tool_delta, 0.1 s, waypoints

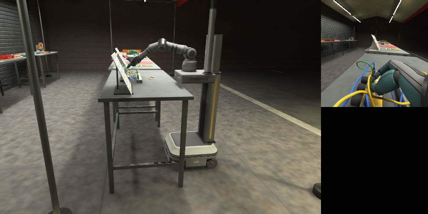R -351 287 2172, -69 70 17, 8 -16 98, 0, tips 13 30 104, 13 48 105, 5 36 59. Base. Camera 1203, 1 31 95, 100 -2 0

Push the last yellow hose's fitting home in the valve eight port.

R496497505501500501500t500503499i500497499m500500498 B500500500
